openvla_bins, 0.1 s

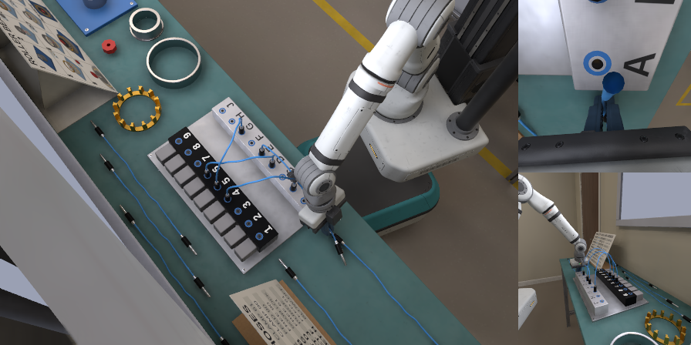R 167 136 1226, 22 59 78, 69 -66 30, 5. Base. Camera 1195, 2 -39 -92

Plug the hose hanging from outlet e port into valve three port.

129 129 127 128 130 133 0 128 128 128
